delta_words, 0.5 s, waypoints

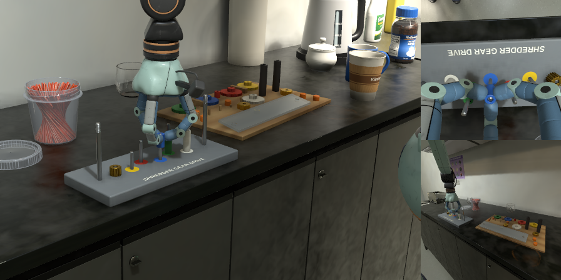R -76 392 1064, -1 100 0, -97 -1 -25, 9, tips 0 -13 131, 11 6 132, -11 6 132. Base. Camera 447, 1 34 94, 100 -3 0

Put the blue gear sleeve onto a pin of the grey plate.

R down 25 tipaway 0 close 9t500504498i496497497m505498497 B500500500
